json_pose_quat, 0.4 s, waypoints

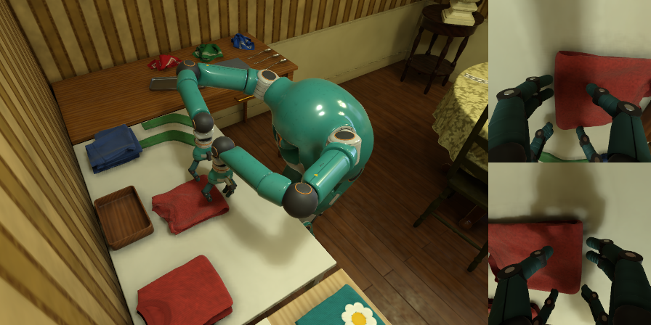R 485 -58 59, 10 8 -99, -100 0 -10, 50, tips 0 -34 146, 12 33 146, -12 33 146. L 489 55 60, 11 -7 -99, 99 1 11, 50, tips 0 34 146, 12 -33 147, -12 -33 146. Base. Camera 783 734 958, -36 -61 -71, -86 52 -1
{"right": {"position": [0.485, -0.058, 0.059], "rotation": [0.062, -0.709, 0.703, -0.008], "gripper": 0.050, "thumb": [0.000, -0.034, 0.146], "index": [0.012, 0.033, 0.146], "middle": [-0.012, 0.033, 0.146]}, "left": {"position": [0.489, 0.055, 0.060], "rotation": [0.061, 0.705, 0.706, 0.014], "gripper": 0.050, "thumb": [0.000, 0.034, 0.146], "index": [0.012, -0.033, 0.147], "middle": [-0.012, -0.033, 0.146]}, "base": [0.000, 0.000, 0.000]}

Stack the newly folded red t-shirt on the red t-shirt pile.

{"right": {"position": [0.483, -0.055, 0.024], "rotation": [0.062, -0.709, 0.702, -0.012]}, "left": {"position": [0.486, 0.059, 0.024], "rotation": [0.064, 0.705, 0.706, 0.019]}}
